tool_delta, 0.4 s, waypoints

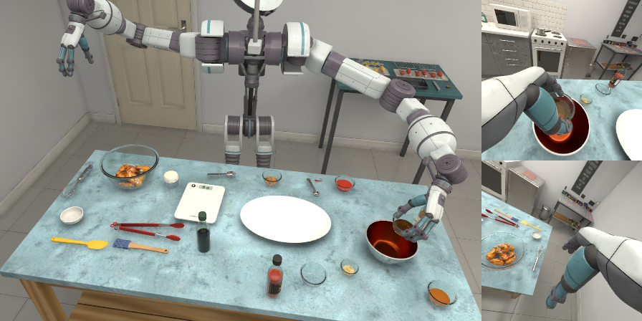R -659 611 1425, 0 100 -1, -32 -1 -95, 119, tips 21 -14 152, 30 130 154, 6 130 155. L 586 905 842, -64 77 2, 3 -1 100, 68, tips 21 -15 153, 30 -102 154, 6 -104 154. Base. Camera 1060, 2 61 79, 100 -3 0

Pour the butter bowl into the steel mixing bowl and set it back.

R500500500t500500500i500500500m500500500 L470504492501494500485t501482498i500511499m500507499 B500500500
